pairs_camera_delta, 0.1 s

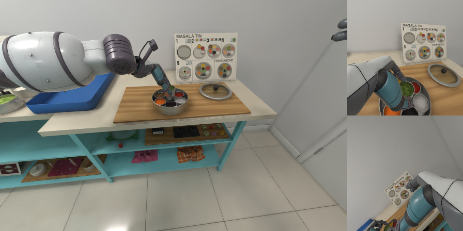R 330 -144 216, -79 -10 61, 54 -58 61, 119, tips 21 -14 152, 30 130 154, 6 130 155. L -25 -133 573, 57 58 58, 9 65 -75, 31, tips 22 -23 153, 21 -94 155, 9 -55 79. Camera 1246, 0 -76 -65

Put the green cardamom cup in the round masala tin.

R: position x=+0 y=+0 z=+0 | L: position x=+1 y=+9 z=+8 grip=-16 thumb thumb_x=+1 thumb_y=-10 thumb_z=-1 index index_x=+1 index_y=+10 index_z=-1 middle middle_x=+0 middle_y=+0 middle_z=+0
